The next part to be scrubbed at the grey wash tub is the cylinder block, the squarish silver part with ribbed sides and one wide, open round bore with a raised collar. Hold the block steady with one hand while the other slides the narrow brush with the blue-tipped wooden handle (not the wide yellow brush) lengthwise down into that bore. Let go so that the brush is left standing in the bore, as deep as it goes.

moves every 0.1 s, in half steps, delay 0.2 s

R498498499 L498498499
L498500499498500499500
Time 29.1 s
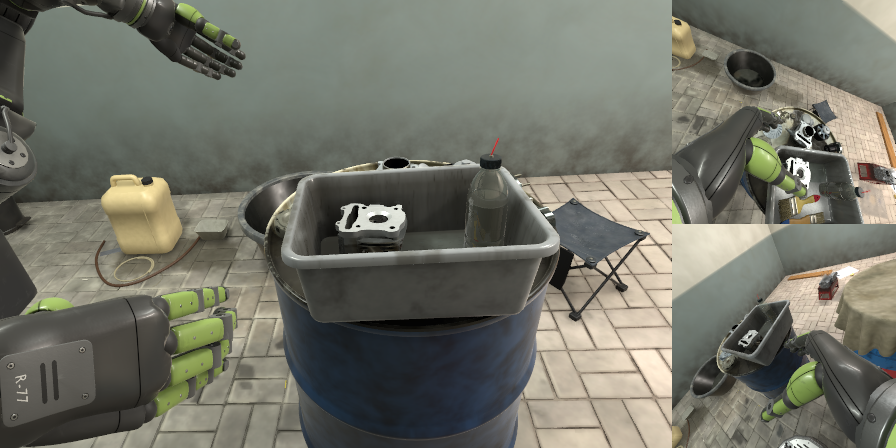C534 R458559311481555581598512515096t515488623i521606624m504606625r487607622l472604602e414581219 L458539435585552495518462409096t515512623i521394624m504394625r487393622l472396602e361516455

L501502496493500500500
L506508492481500498500e499506504
L510516487470500497500e497512508
L513520482456500495500e499520512
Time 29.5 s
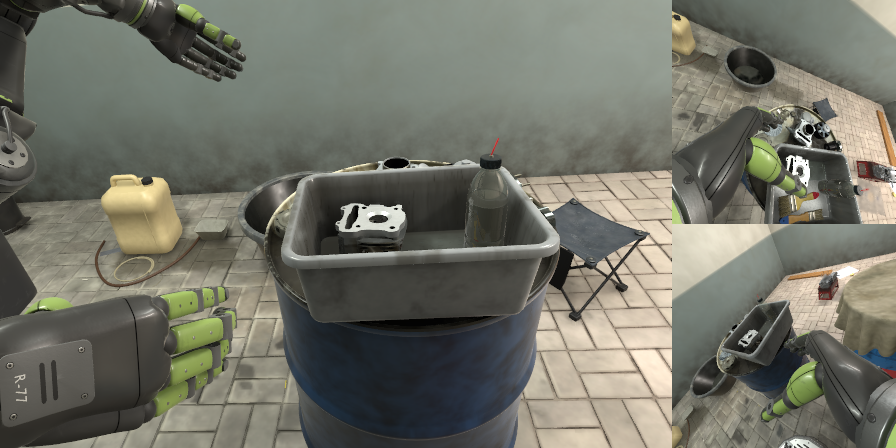C534 R458559311481555581598512515096t515488623i521606624m504606625r487607622l472604602e414581219 L459539434585552492518458411096t515512623i521394624m504394625r487393622l472396602e361517455

L517520475443498492500e499526514
L521518469432496491500e499530517
L528510463422494491500e503536520
L532500461410492489500e504540521
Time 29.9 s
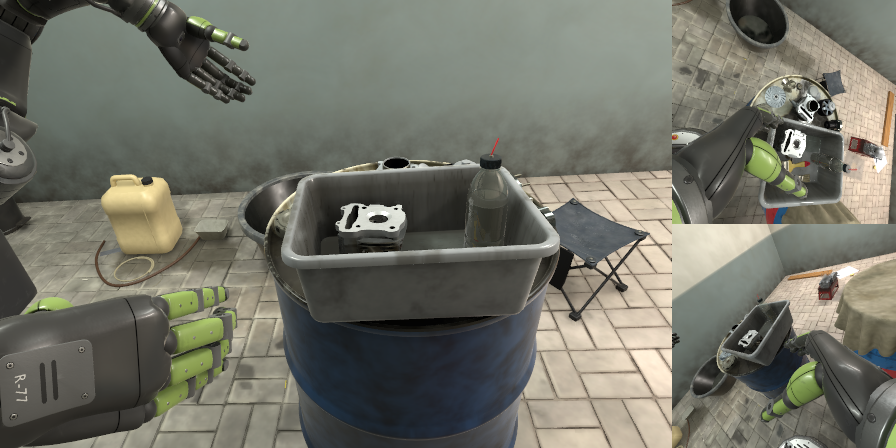C534 R458559311481555581598512515096t515488623i521606624m504606625r487607622l472604602e414581219 L463544429588541476516427433096t515512623i521394624m504394625r487393622l472396602e361521458

L536486462400488489500e506546522
L540470470389482491500e511548521
L546458482382478493500e514550521
L552446502375474496500e517554521
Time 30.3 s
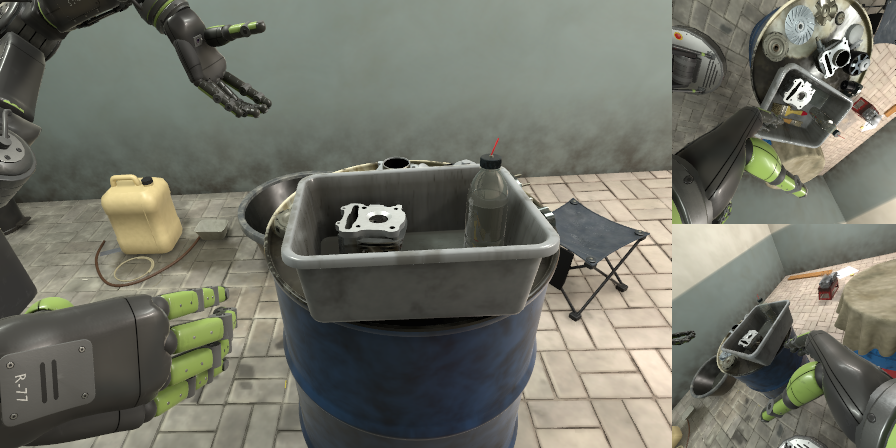C534 R458559311481555581598512515096t515488623i521606624m504606625r487607622l472604602e414581219 L471542421593511464512401500096t515512623i521394624m504394625r487393622l472396602e362529462

L557442524370472499500e524554518
L564446548368470502500
L568458572366466508500
L571478592366466514500
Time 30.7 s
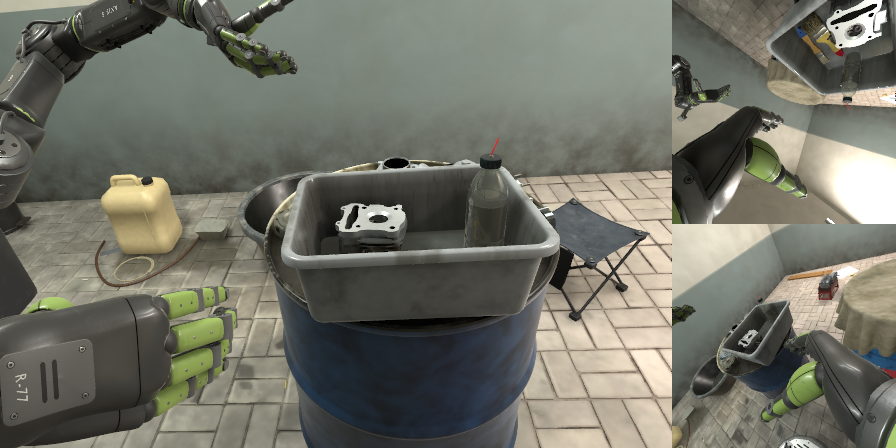C534 R458559312481555581598512515096t515488623i521606624m504606625r487607622l472604602e414581219 L483530425598484489500444583096t515512623i521394624m504394625r487393622l472396602e366540466

L573504603369466516500
L572532607373464522500
L567558604378462525500
L561580594387462527500
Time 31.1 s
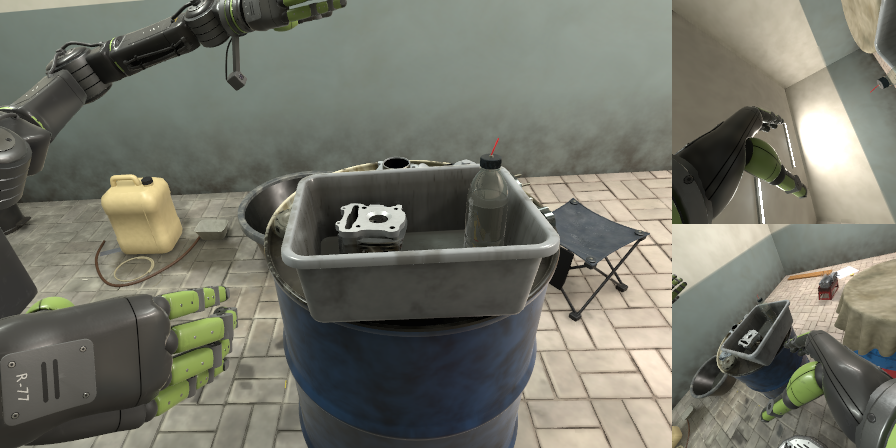C534 R458559312481555581598512515096t515488623i521606624m504606625r487607622l472604602e414581219 L499529447597504524476539589096t515512623i521394624m504394625r487393622l472396602e374551469

L554596578394464527500
L544606561403464529500
Re502500501 L533608543415466529500e540520493
L522606527427468530500e539514495
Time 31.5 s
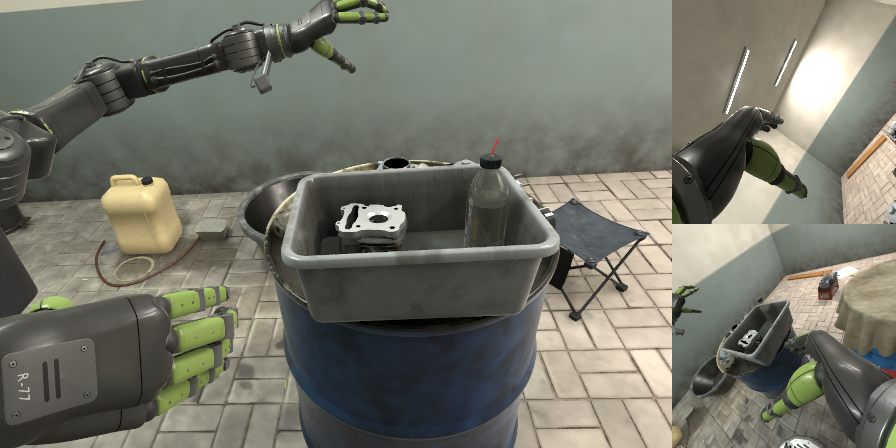C534 R458559312481555581598512515096t515488623i521606624m504606625r487607622l472604602e414581219 L512551467583548527446581521096t515512623i521394624m504394625r487393622l472396602e383558469

L514592515437470527500e534510495
L508590506445474526500e529508495
L502572501459478521500
L498556496468482519500
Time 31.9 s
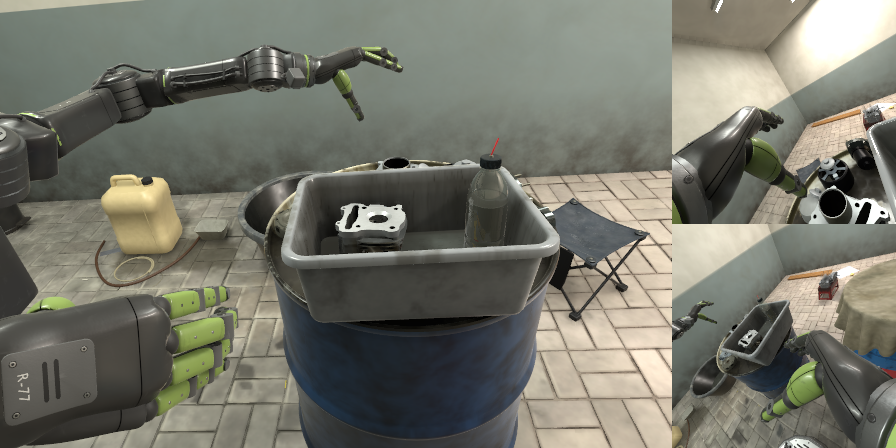C534 R458559312481555581598512515096t515488623i521606624m504606625r487607622l472604602e414581219 L516575472565575510432564465096t515512623i521394624m504394625r487393622l472396602e391562467

L496538495476488515500
L496520495487492508500
L497508498495496504500
hold
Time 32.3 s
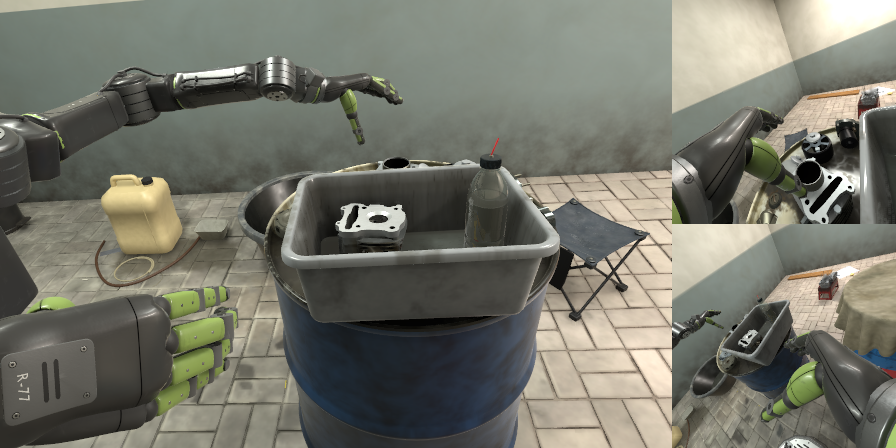C534 R458559312481555581598512515096t515488623i521606624m504606625r487607622l472604602e414581219 L516587472555584499430545444096t515512623i521394624m504394625r487393622l472396602e395564466

hold
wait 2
L498494496
L496492495
hold
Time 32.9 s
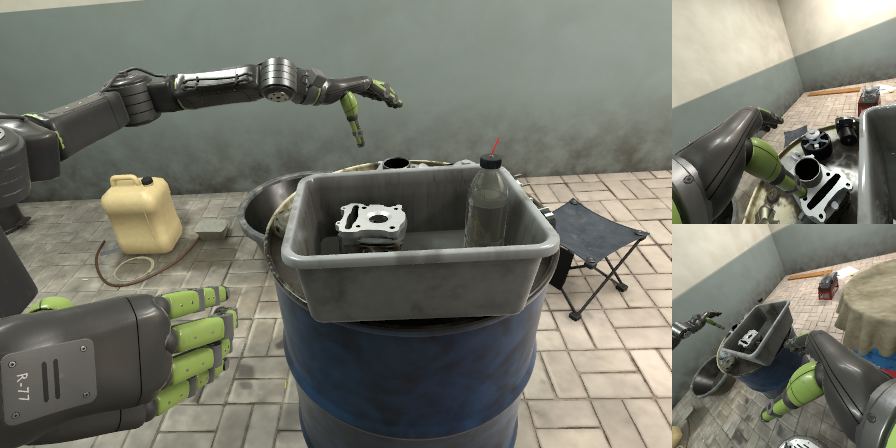C534 R458559312481555581598512515096t515488623i521606624m504606625r487607622l472604602e414581219 L516588472554584498430543442096t515512623i521394624m504394625r487393622l472396602e396564466

hold
hold
L502502501496498505500t500491501i500509501m500510500r500510500l500507504
L505508504494496511500t500496501i500502501m500501500r500506500l500504502
L511516506489494517500t500484503i500508502m500506500r500508500l500506503
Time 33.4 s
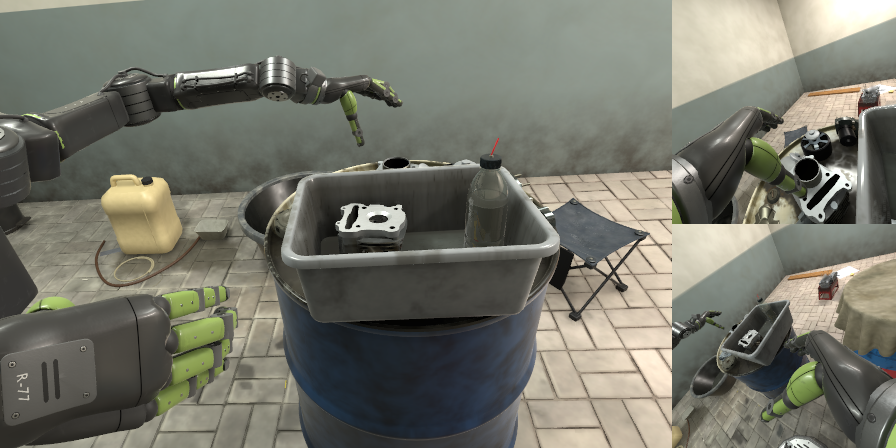C534 R458559312481555581598512515096t515488623i521606624m504606625r487607622l472604602e414581219 L516587471554584498430543443096t515512623i521394624m504394625r487393622l472396602e396564466

L514522505489492522500t500495500i500505500m500505500r500505500l500504502
L517524508486492525500i500504500m500505500e550500480
L517526508485492526500i500500499m500505500e558494476
L517530508485490526500t500491501i500501500m500504500e560502470
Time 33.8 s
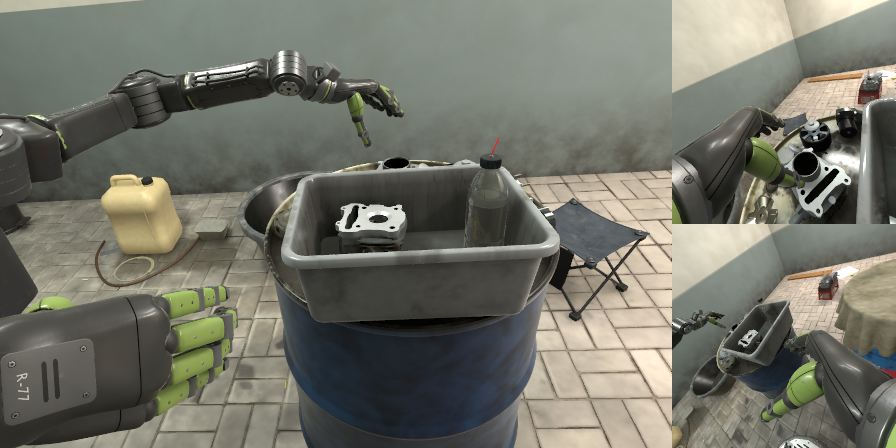C534 R458559312481555581598512515096t515488623i521606624m504606625r487607622l472604602e414581219 L518592473543590494429530437082t515499626i521404627m504401625r488403622l472405607e402565464

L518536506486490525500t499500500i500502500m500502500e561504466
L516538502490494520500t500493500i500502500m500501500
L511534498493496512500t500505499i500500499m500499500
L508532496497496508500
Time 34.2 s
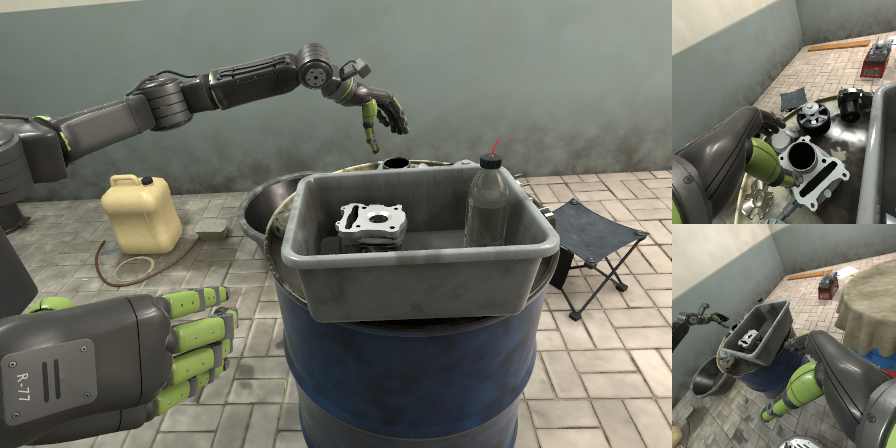C534 R458559312481555581598512515096t515488623i521606624m504606625r487607622l472604602e414581219 L521600474525596485429507430075t515496625i521405626m504406625r488405622l472405607e415565457

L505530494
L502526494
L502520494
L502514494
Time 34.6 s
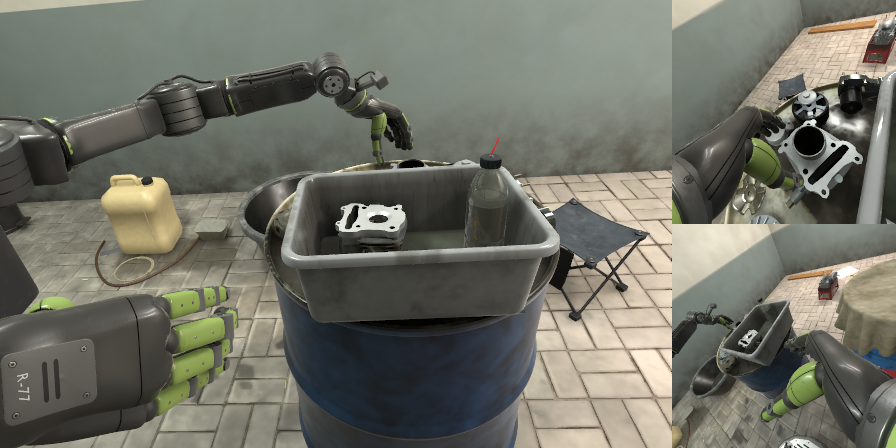C534 R458559312481555581598512515096t515488623i521606624m504606625r487607622l472604602e414581219 L523608474518597482431500428080t515500624i521406625m504406625r488405622l472405607e421567453

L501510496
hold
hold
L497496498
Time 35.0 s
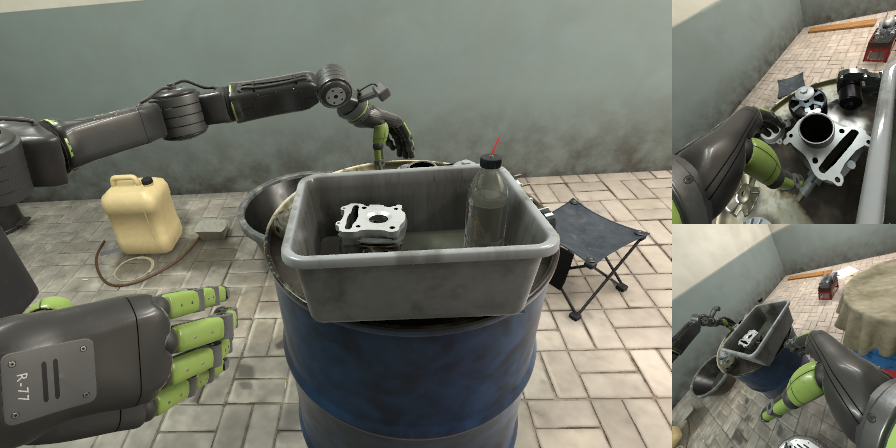C534 R458559312481555581598512515096t515488623i521606624m504606625r487607622l472604602e414581219 L524612473519597482431500428080t515500624i521406625m504405625r488405622l472405607e422568453

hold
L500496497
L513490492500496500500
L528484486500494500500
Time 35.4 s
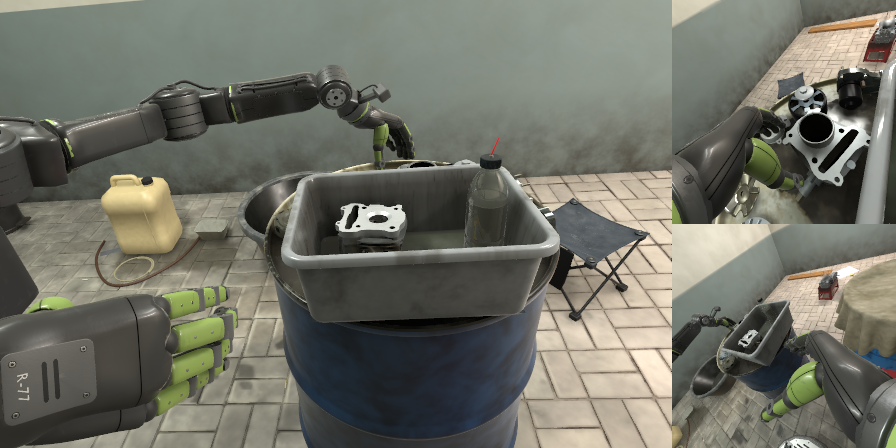C534 R458559312481555581598512515096t515488623i521606624m504606625r487607622l472604602e414581219 L524612473519597482431500428080t515500624i521406625m504405625r488405622l472405607e421568453

L532484481500492500500
L530490480500492500500
L526496482
L522504481501496498500
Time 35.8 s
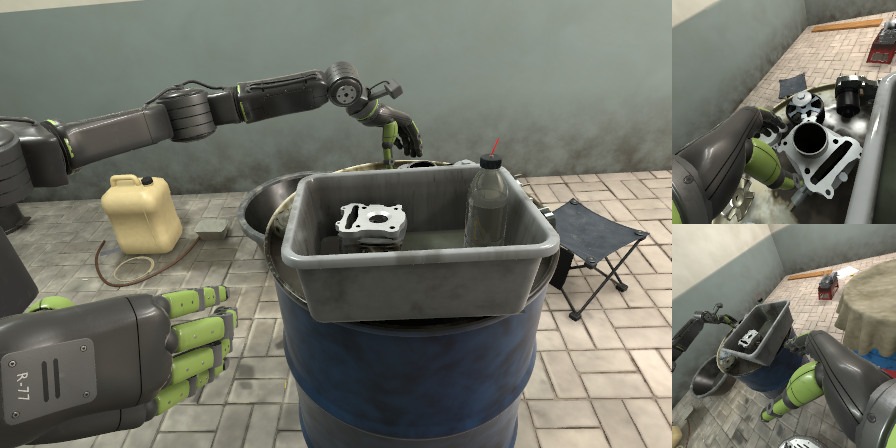C534 R458559312481555581598512515096t515488623i521606624m504606625r487607622l472604602e414581219 L529610471519597483434500425080t515500624i521406625m504405625r488405622l472405607e427567448

L518506483
L514506485500498500500
L510502487500498500500
L506500489
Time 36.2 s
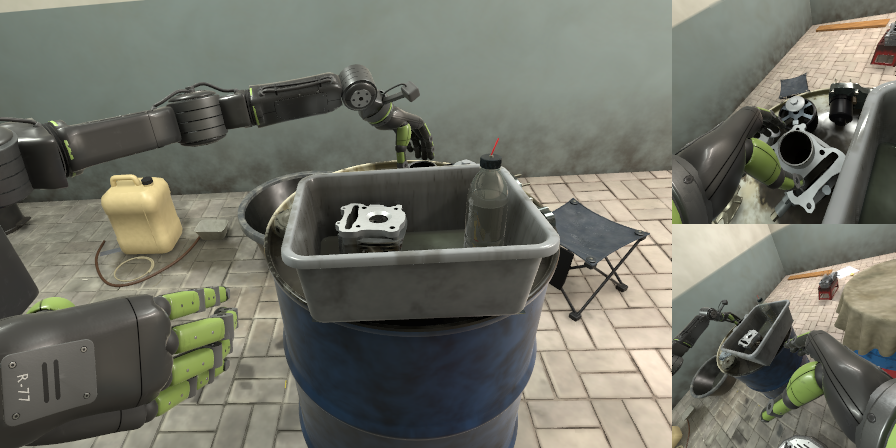C534 R458559312481555581598512515096t515488623i521606624m504606625r487607622l472604602e414581219 L535612467520597483436500423080t515500624i521406625m504405625r488405622l472405607e433567442

L501498496
hold
hold
Lt500495500i500505500m500505500r500505500l500504502
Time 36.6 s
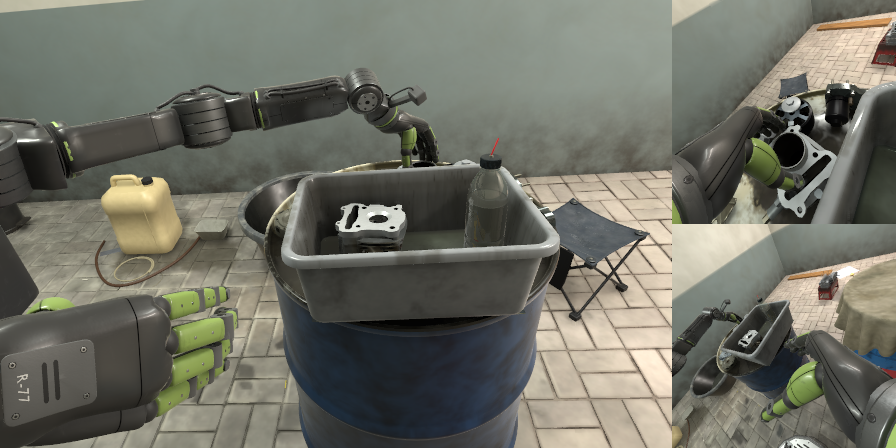C534 R458559311481555581598512515096t515488623i521606624m504606625r487607622l472604602e414581219 L537612466520597484437500422080t515500624i521406625m504405625r488405622l472405607e436567439

hold
Lt500495500i500505500m500505500r500505500l501504501
Lt500495500i500505500m500505500r500505500l501507501
Lt500495500i500505500m500505500r500505500l500507501
Lt500495500i500505500m500505500r500505500l500506500
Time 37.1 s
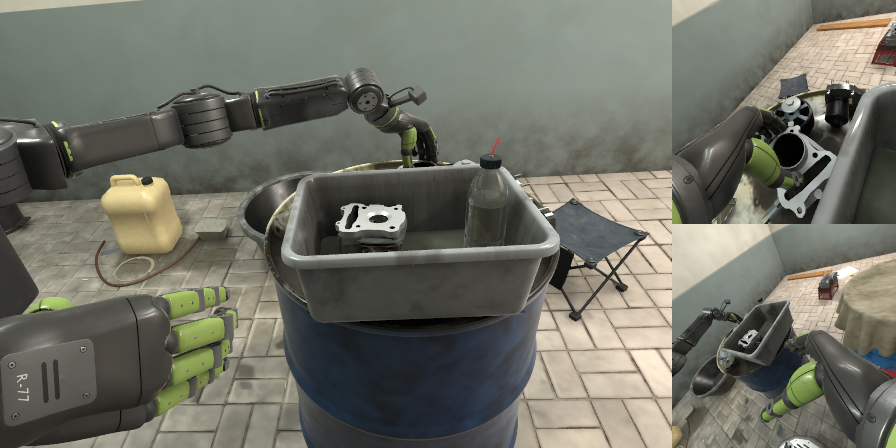C534 R458559312481555581598512515096t515488623i521606624m504606625r487607622l472604602e414581219 L537612466520597483437500422071t515496624i521410625m504410625r488410622l472409609e436567439

Lt500495500i500505500m500505500r500505500l500505500
Lt500495500i500505500m500505500r500505500l500505500
Lt500501500i500505500m500505500r500505500l500505500
Li501500500m500505500r500505500l500505500
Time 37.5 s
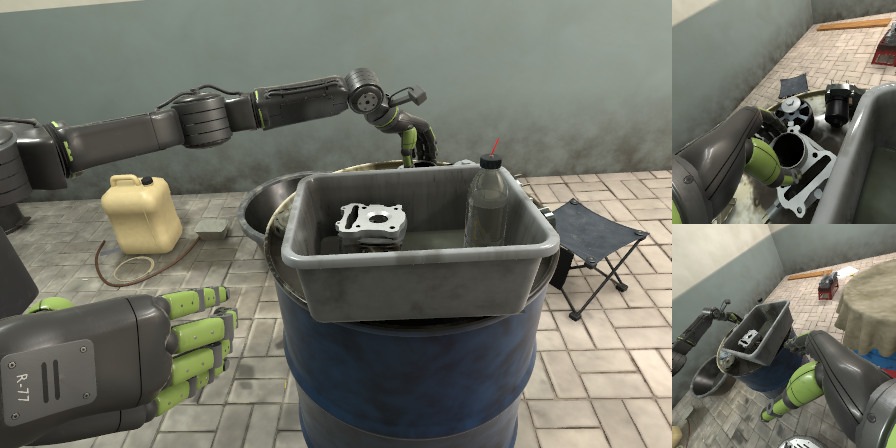C534 R458559312481555581598512515096t515488623i521606624m504606625r487607622l472604602e414581219 L537612466520597483437500422060t515491624i521417625m504416625r488416622l473417609e436567439

Lt500493500i500503500m500501500r500504500l500501500
Lt501480498i500508499m500503499
Lt502469495i499514498m500506498
Lt502468494i499516498m500508498
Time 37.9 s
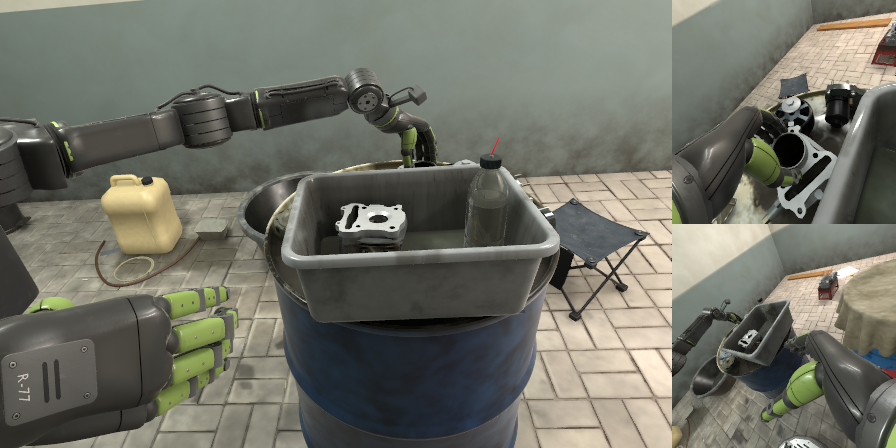C534 R458559312481555581598512515096t515488623i521606624m504606625r487607622l472604602e414581219 L537612466520597484437500422058t515492624i521418625m504420626r488422622l473423609e436567439

Lt502468493i499518497m500510498r500503500l500502500
hold
hold
hold
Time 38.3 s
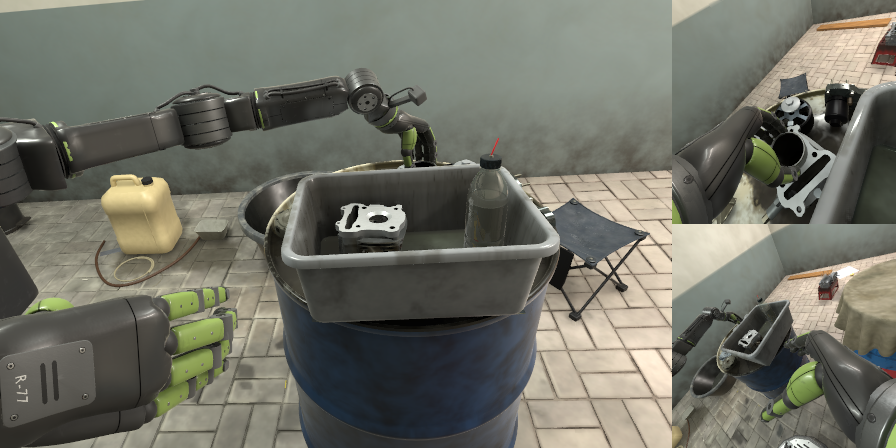C534 R458559311481555581598512515096t515488623i521606624m504606625r487607622l472604602e414581219 L537612465520597483437500422054t515488624i521419625m504419625r488424622l473423609e436567439

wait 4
L495492504
L492488507
L489484512
L485476514
L478470516
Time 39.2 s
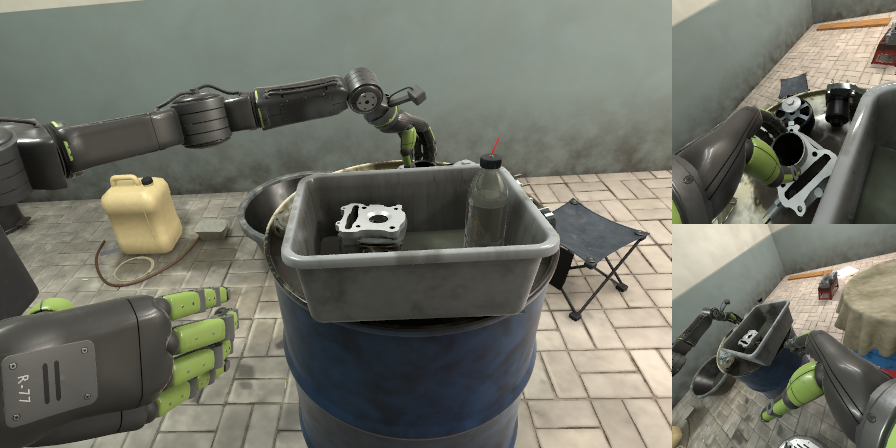C534 R459559311481555581598512515096t515488623i521606624m504606625r487607622l472604602e414581219 L537612466520597484437500422054t516488624i521419625m504419625r488426622l473424609e435567440

L472464514
L462458511
L451462508t502472493i500520497m501513498r500502500l500502500
L448482508t501488497i500511499m500511499r500508500l500508500e454492541
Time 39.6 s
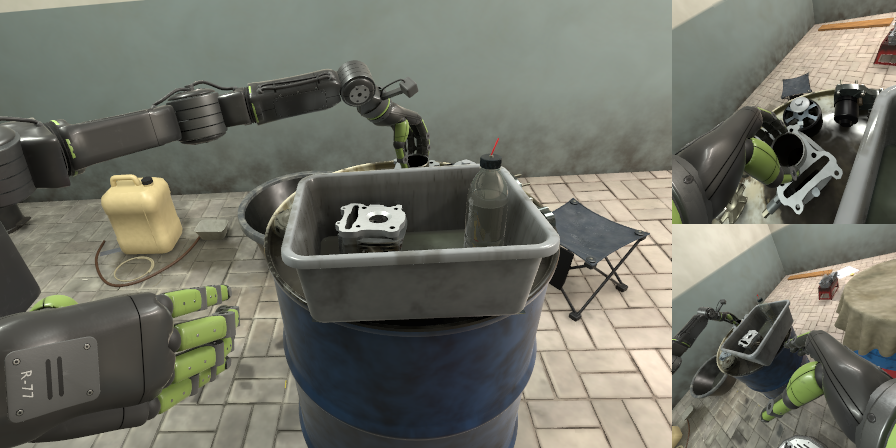C534 R459559312481555581598512515096t515488623i521606624m504606625r487607622l472604602e414581219 L533609470521596484437500422047t515482624i521420625m503420625r488426622l472424609e431566445

L450486510t498517507i501493503m500498502r500506500l500506500
L468488506t498514507i500496503m500501502r500505500l500505500
L487496500t498510505i500498502m500502501r500505500l500505500
Lt499499501m500504500r500505500l500505500
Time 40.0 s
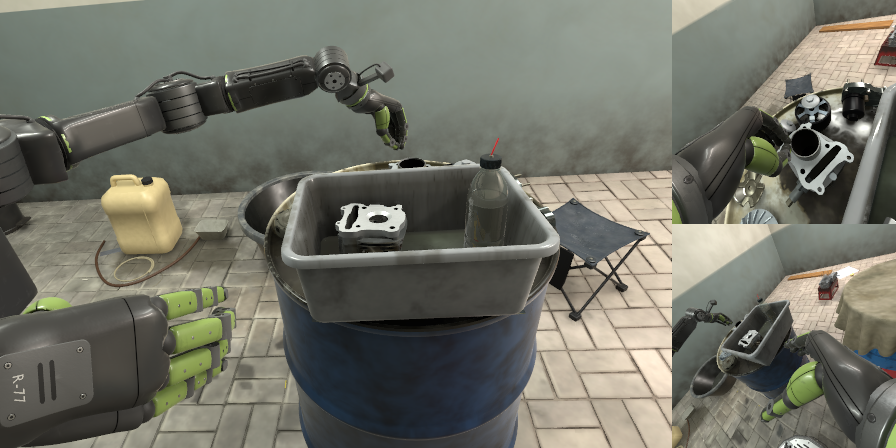C534 R458559311481555581598512515096t515488623i521606624m504606625r487607622l472604602e414581219 L523602473521596484437501422005t517457619i521440623m504434624r488432622l472430609e420564454

Lt500496500i500505500m500505500r500505500l500505500
L497496498t500496500i500504500m500504500r500505500l500505500
Lt500496500i500504500m500505500r500505500l500505500
Lt500497500i500505500m500505500r500505500l500505500
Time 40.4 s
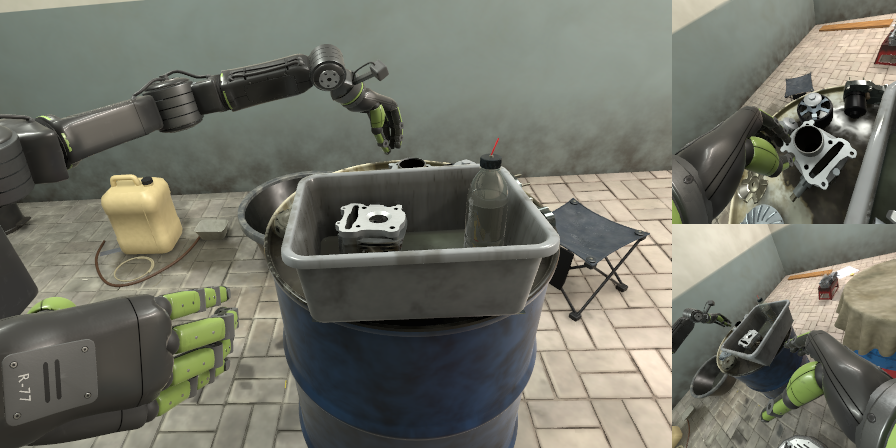C534 R459559312481555581598512515096t515488623i521606624m504606625r487607622l472604602e414581219 L522602473520597484437500422015t515466624i521438625m504435625r488437622l472435609e419564455

Lt500497500i500505500m500505500r500505500l500506500
Lt500496500i500505500m500505500r500505500l500506500
Li500505500m500505500r500506500l500505500
L502498497t500512500i500489500m500490500r500493499l500488500
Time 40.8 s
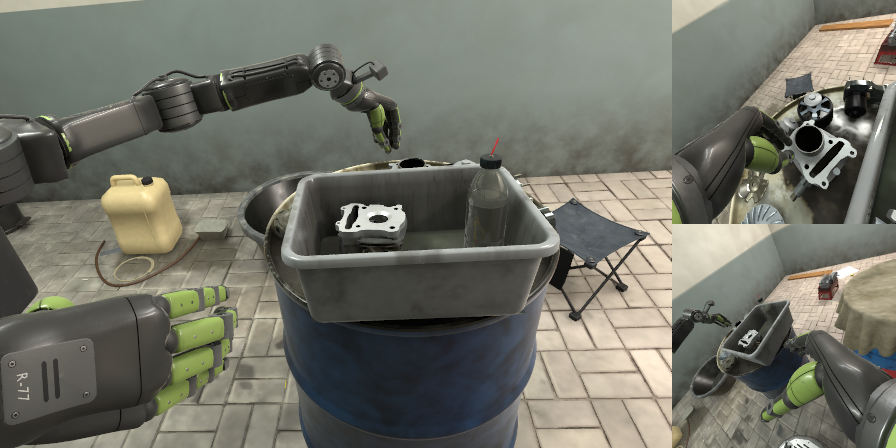C534 R458559312481555581598512515096t515488623i521606624m504606625r487607622l472604602e414581219 L521602473520597484437500422005t515462624i521444625m504442625r488443622l472442609e419564455

L509502494502498501500t500524500i500479500m500478500r500478500l500478500
L515504494504498501500t500534500i500466500m500471500r500465500l500471501
L518504493506498502500l499477499
L518504493505496504500m500486500l501488499
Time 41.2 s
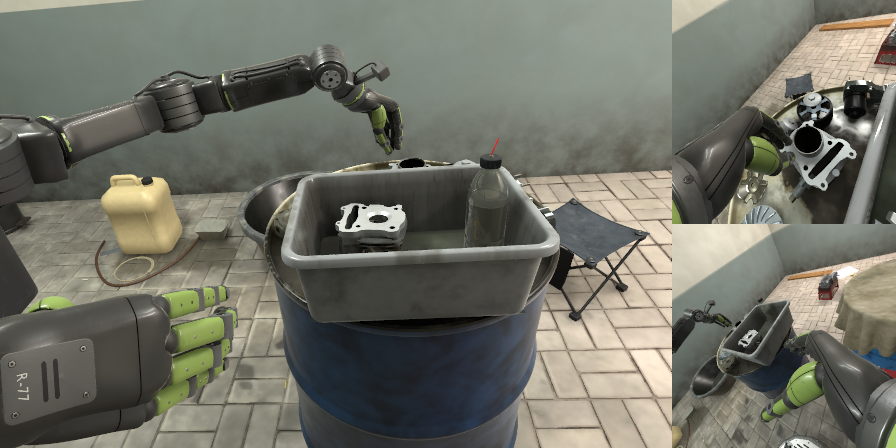C534 R458559312481555581598512515096t515488623i521606624m504606625r487607622l472604602e414581219 L523603473520597484437500422020t515471625i521437626m504435625r488438622l472434610e421564454

L516506492505496504500r500494499l501494498
L516506492506498502500l501495498
L518504493504498501500r500499500
L518504493504496501500
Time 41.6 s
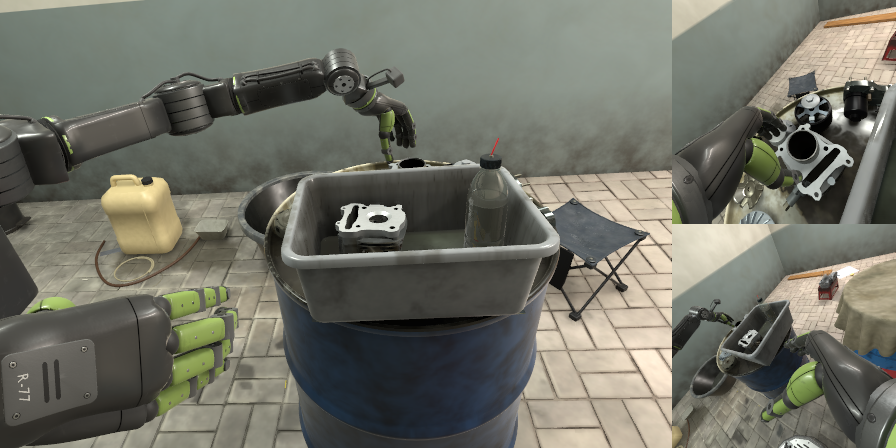C534 R458559312481555581598512515096t515488623i521606624m504606625r487607622l472604602e414581219 L527605472518598488439501421069t515495624i521412626m504412626r488411622l472412610e426565450

L518506493506496502500
L515504494t500504500i500495500m500496500r500496500l499494498
hold
Ll499494498
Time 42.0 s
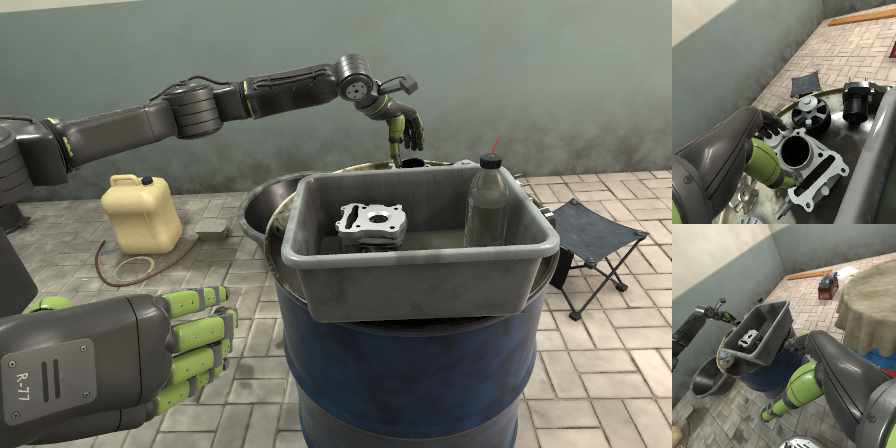C534 R458559312481555581598512515096t515488623i521606624m504606625r487607622l472604602e414581219 L531607471517598492441503419070t515496624i521411626m504411625r488410622l473412609e432565444

hold
L497502498
L498510499
L498516499
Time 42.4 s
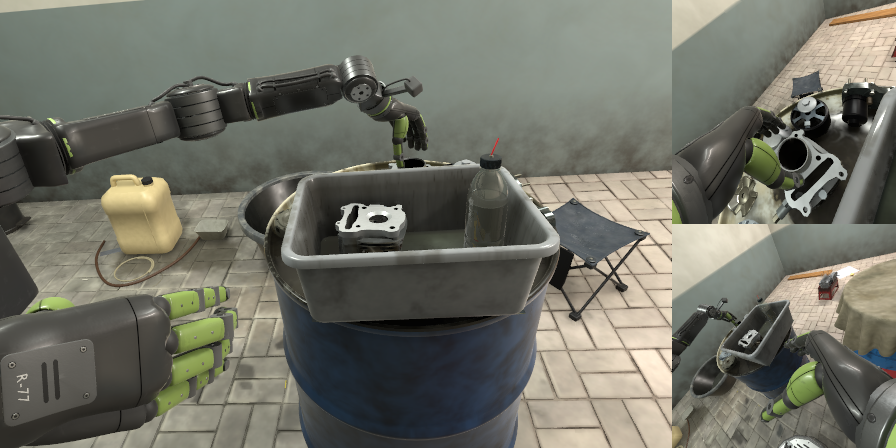C534 R458559312481555581598512515096t515488623i521606624m504606625r487607622l472604602e414581219 L532607470516598492441504419078t515500624i521407626m504407625r487406622l472406607e433565443

L497518498
L497516498
L497512498
L497506498
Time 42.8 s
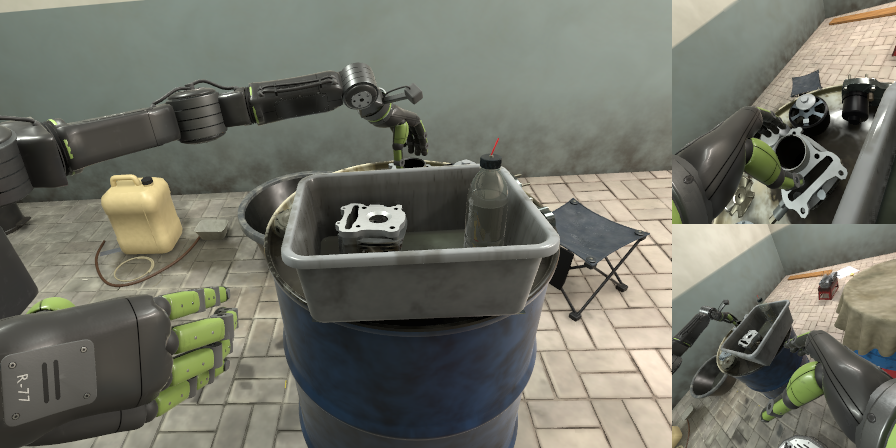C534 R458559312481555581598512515096t515488623i521606624m504606625r487607622l472604602e414581219 L532611470516598492441504419078t515500624i521407626m504407625r487406622l472405607e433566443

L498502499
L498500499
hold
hold
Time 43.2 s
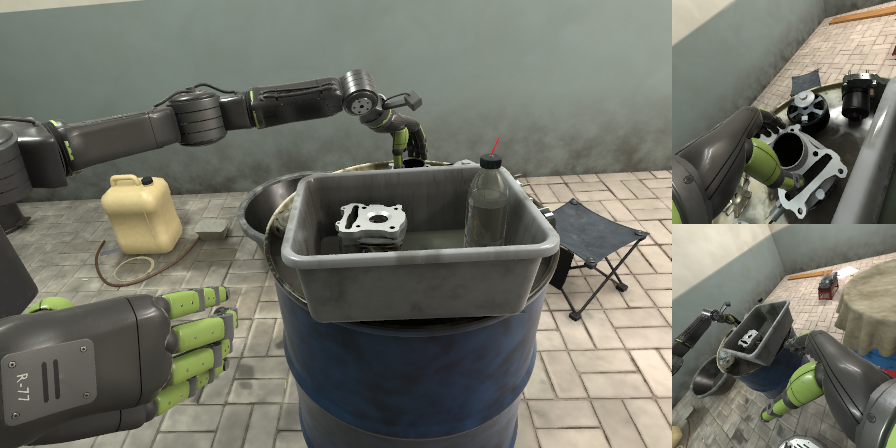C534 R458559312481555581598512515096t515488623i521606624m504606625r487607622l472604602e414581219 L532613471516598492441504419078t515500624i521407626m504407625r487406622l472405607e433567443

Lt500496500i500502500m500503500r500504500l500503501
Lt500495500i500503500m500505500r500505500l501504502
Lt500495500i500503500r500505500
Lt500495500i500503500m500505500r500505500l500507501
Lt500495500i500503500m500505500r500505500l500505500
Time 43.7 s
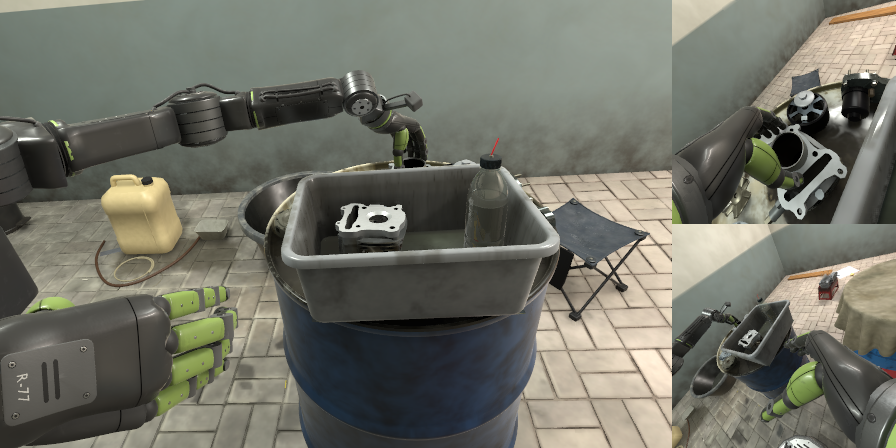C534 R458559312481555581598512515096t515488623i521606624m504606625r487607622l472604602e414581219 L532614470516598492441504419073t515497624i521408626m504410625r488409622l472408608e433568442

Lt500496500i500503500m500505500r500505500l499502500
Lt500496500i500503500m500505500r500505500l499498499
Lt500501500i500503500m500505500r500505500l499497498
Li500503500m500505500r500505500l499497498
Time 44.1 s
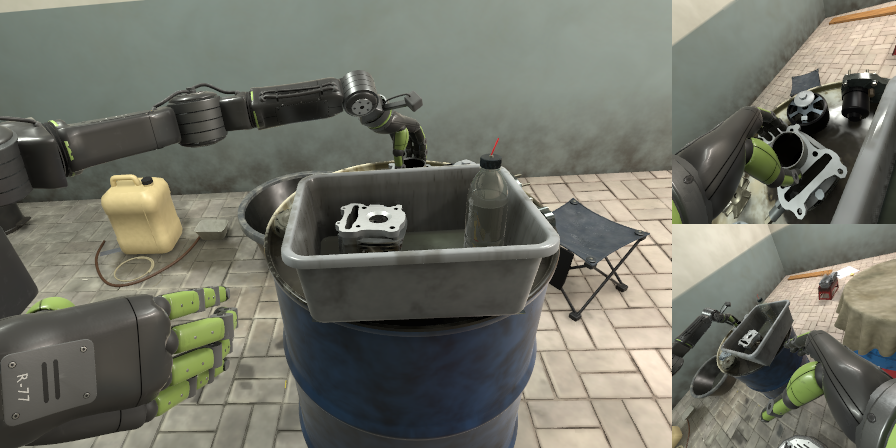C534 R458559312481555581598512515096t515488623i521606624m504606625r487607622l472604602e414581219 L532614470516598492441504419063t515492624i521412626m504416626r488416622l473417611e433568442

Li500504500m500505500r500505500l499496498
Lm500500499r500505500l499492498
Li500504500m500499500r500505500
Li500504500r500505500
